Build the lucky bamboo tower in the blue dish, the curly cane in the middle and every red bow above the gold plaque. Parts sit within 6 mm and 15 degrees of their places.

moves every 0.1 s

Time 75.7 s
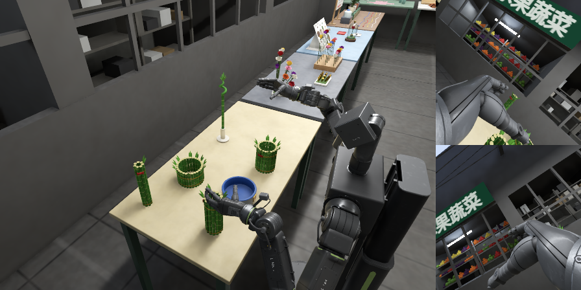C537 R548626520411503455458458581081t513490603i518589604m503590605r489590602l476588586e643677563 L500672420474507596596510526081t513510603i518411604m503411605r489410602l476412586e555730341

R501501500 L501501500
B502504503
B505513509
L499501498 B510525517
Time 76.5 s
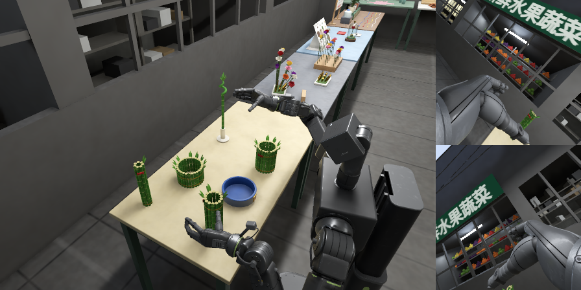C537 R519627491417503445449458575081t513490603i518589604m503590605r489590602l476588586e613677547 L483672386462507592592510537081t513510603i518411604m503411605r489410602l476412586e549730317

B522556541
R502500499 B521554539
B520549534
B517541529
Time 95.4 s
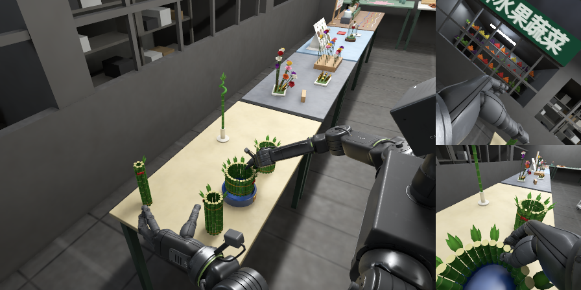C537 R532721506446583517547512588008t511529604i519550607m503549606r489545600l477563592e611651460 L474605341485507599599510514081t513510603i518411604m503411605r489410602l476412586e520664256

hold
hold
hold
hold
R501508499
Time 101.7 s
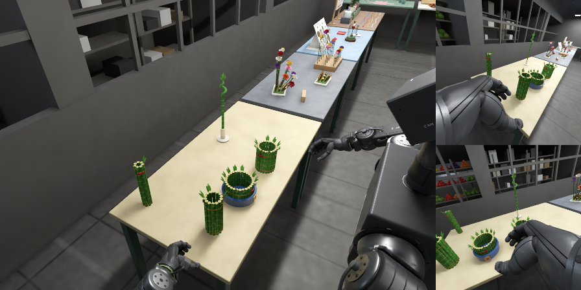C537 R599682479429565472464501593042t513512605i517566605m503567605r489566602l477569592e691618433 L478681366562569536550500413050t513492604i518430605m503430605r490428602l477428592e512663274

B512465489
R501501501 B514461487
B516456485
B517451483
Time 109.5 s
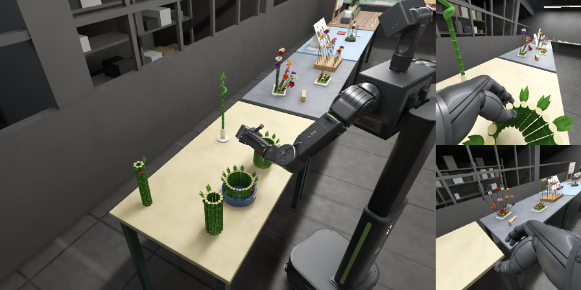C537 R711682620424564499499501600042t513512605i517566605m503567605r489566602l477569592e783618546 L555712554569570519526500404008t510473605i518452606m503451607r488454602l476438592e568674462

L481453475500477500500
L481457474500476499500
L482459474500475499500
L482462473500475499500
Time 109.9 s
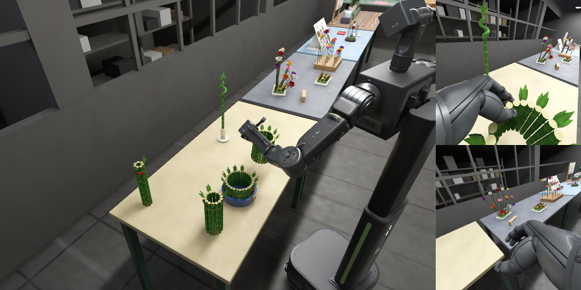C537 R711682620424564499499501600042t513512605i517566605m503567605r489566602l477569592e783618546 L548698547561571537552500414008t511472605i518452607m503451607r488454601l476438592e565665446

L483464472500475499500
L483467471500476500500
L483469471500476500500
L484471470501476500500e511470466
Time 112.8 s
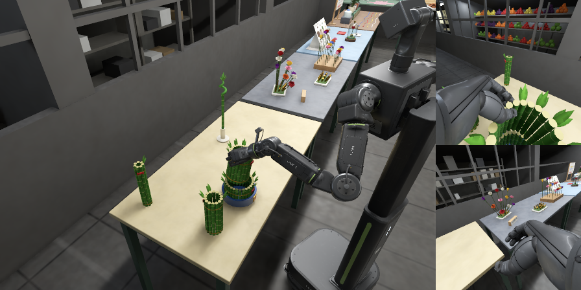C537 R711682620424564499499501600042t513512605i517566605m503567605r489566602l477569592e783618546 L512688486474571566593500537008t511472605i518452607m503451607r488455601l476438592e605673421

L496510502502497489500
L496515502503497488500
L497518501502498491500
L499518500
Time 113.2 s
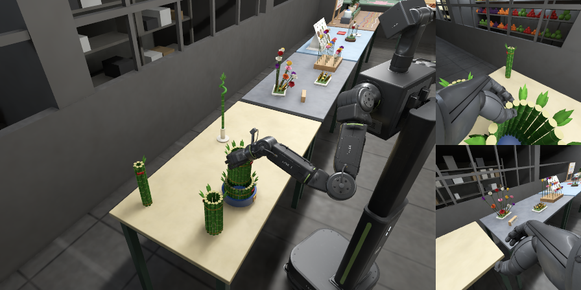C537 R711682620424564499499501600042t513512605i517566605m503567605r489566602l477569592e783618546 L511693487480572566591490539008t511472605i518451607m503451607r488455601l476438592e601673422

hold
hold
L500503500
hold
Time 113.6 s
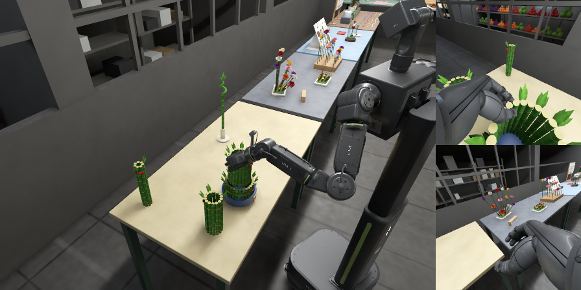C537 R711682620424564499499501600042t513512605i517566605m503567605r489566602l477569592e783618546 L511695487480572566591489539008t511472605i518452607m503451607r488455601l476438592e602674422

L500501500501500499500
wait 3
L501500499
hold
L501501499
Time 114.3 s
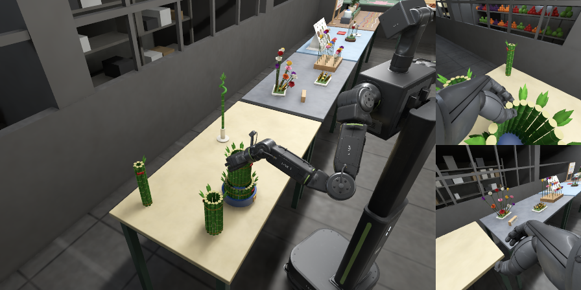C537 R711682620424564499499501600042t513512605i517566605m503567605r489566602l477569592e783618546 L511695487481572567591488539008t511472605i518452607m503451607r488455601l476438592e602674422

L501502499
L501505499
L501508499
L501509500
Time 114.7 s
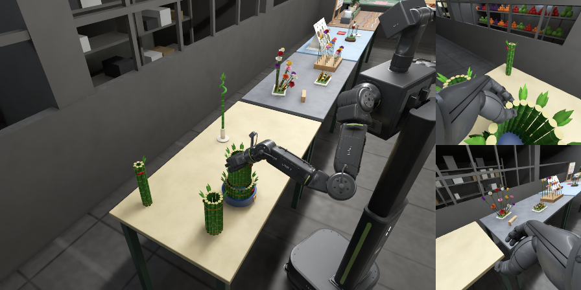C537 R711682620424564499499501600042t513512605i517566605m503567605r489566602l477569592e783618546 L511697487481572567591488539008t511472605i518452607m503451607r488455601l476438592e602674422

L501509500
L500507500
hold
hold
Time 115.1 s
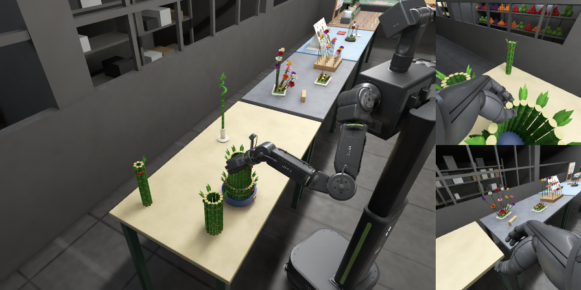C537 R711682620424564499499501600042t513512605i517566605m503567605r489566602l477569592e783618546 L511699487481572567591488539008t511472605i518452607m503451607r488455601l476438592e603675423

hold
hold
L501509499e500499499
L500519499500501499500
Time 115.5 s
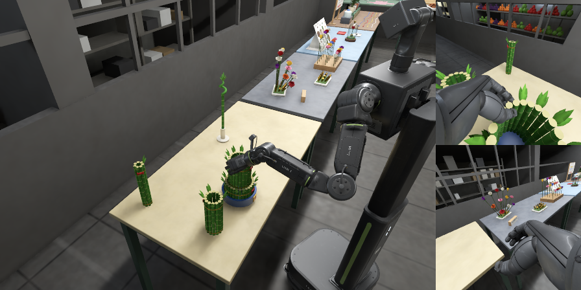C537 R711682620424564499499501600042t513512605i517566605m503567605r489566602l477569592e783618546 L511700487481572567591488539008t511472605i518451607m503451607r488455601l476438592e603675423

L500530499
L500536499
L501536499
L501534499
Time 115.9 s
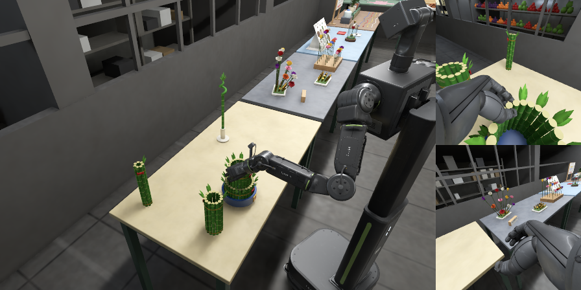C537 R711682620424564499499501600042t513512605i517566605m503567605r489566602l477569592e783618546 L511711487481572567592488538008t511472605i518451607m503451607r488455601l476438592e604677425

L501529500
L501524500
L501519500
L501514499
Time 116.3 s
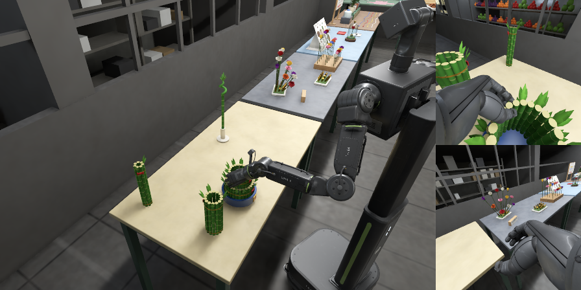C537 R711682620424564499499501600042t513512605i517566605m503567605r489566602l477569592e783618546 L511719487481572567592488538008t511472605i518451607m503451607r488455601l476438592e606679427

hold
L500504499
L500502500
hold
hold
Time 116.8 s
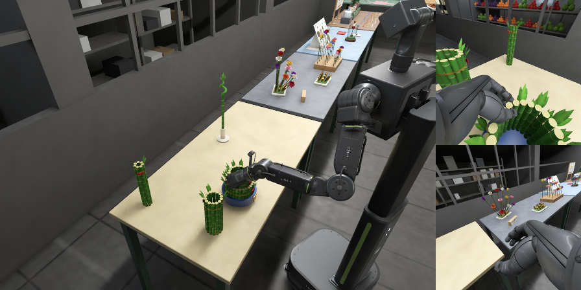C537 R711682620424564499499501600042t513512605i517566605m503567605r489566602l477569592e783618546 L511720487481572567592488538008t511472605i518451607m503451607r488455601l476438592e606680428

L500501500500500500500t501479492i500504499m501506498r501501500l501500500
Lt500492498i500502500m500502499r501500500
Lt500501500i500499500m500499500r500499500l500499500
Lt500502500l500498500
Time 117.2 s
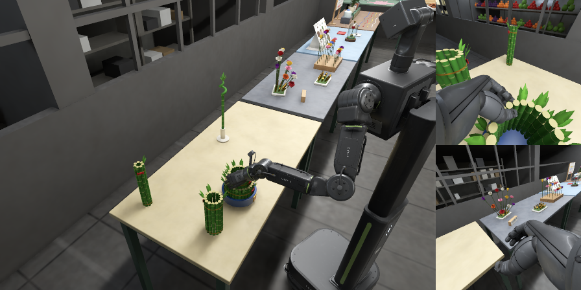C537 R711682620424564499499501600042t513512605i517566605m503567605r489566602l477569592e783618546 L511720487481572567592489538011t511474605i518450607m502450607r488453602l475438592e606680428

Lt500502500i500498500m500498500r499499499l500498500
Lt500502500i500497500m500498500r499498500l500497500
Lt500505499i500494499m500494499r500496500l501495500
Lt501509500i500489499m500490499r499489500l500490500
Lt501513500i500486499m501487499r500487500l500488499
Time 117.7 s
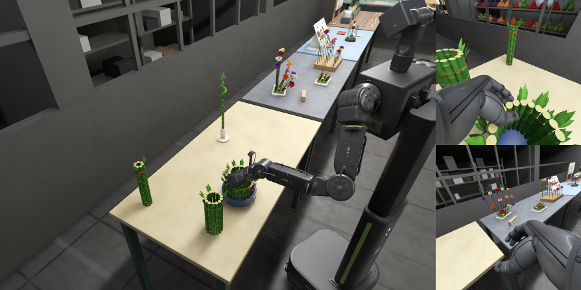C537 R711682620424564499499501600042t513512605i517566605m503567605r489566602l477569592e783618546 L511720487481572567592488538022t511479604i518444606m502444606r487448601l475431592e606680428

Lt501510500i500489499m501489499r501487501l501490498
Lr501491501l501496499
Lt501502500r502494500l502500500
Ll501502501
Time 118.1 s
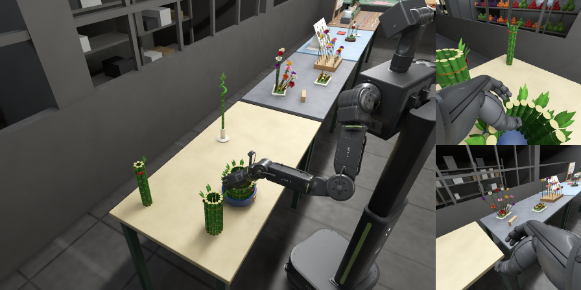C537 R711682620424564499499501600042t513512605i517566605m503567605r489566602l477569592e783618546 L511720487481572567592488538042t512488605i518433605m503433605r488435602l476422591e606680428

Ll501503501
Lt500499500l501503501
Ll500504500
L500499500l500504500
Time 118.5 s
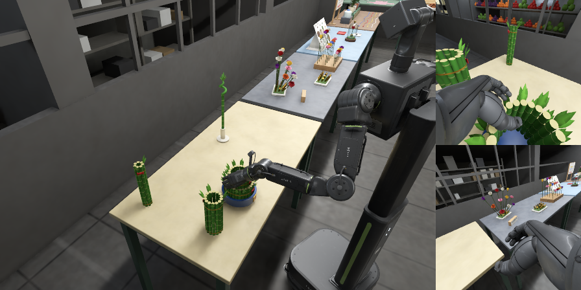C537 R711682620424564499499501600042t513512605i517566605m503567605r489566602l477569592e783618546 L511720487481572567592488538042t513488605i518433605m503433605r489433602l477426592e606680428

L500490500e498495495
L500478500l500502500e496491491
L499465500499500500500l500502500
L496456500498501498500
